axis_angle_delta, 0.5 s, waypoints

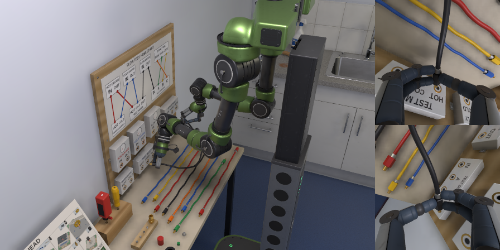R 480 -225 1000, 46 26 -85, 57 65 51, 7, tips 0 -10 125, 12 13 132, -12 15 132. L 498 96 936, 29 4 -96, -43 90 -9, 7, tips 0 11 126, 12 -12 132, -12 -14 131. Base. Camera -260 1354 2106, 36 -76 -54, -91 -42 -1

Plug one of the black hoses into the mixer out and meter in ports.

right position: -1.4 5.3 2.3; rotation: 0.14 -0.26 0.96 18.8; gripper: 0.0; thumb: 0.0 1.0 -0.5; index: 0.0 -1.2 -0.8; middle: 0.0 -1.4 -0.8
left position: -0.3 -6.2 -1.5; rotation: 0.18 0.15 -0.97 23.2; gripper: 0.0; thumb: 0.0 -1.0 -0.6; index: 0.0 1.2 -0.8; middle: 0.0 1.4 -0.7
